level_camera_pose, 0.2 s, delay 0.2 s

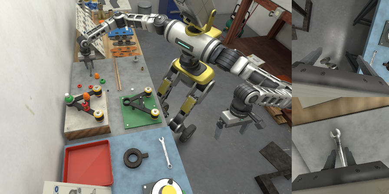R -384 823 943, 0 100 0, 96 0 27, 29. L 374 628 318, 6 97 -25, -97 0 -23, 110. Base. Camera 836, 3 78 63, 100 -3 0
R404706486500600500596500527029 L593657330506597475403500477110 B500500500

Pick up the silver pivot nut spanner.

R404706486500600500596500527000
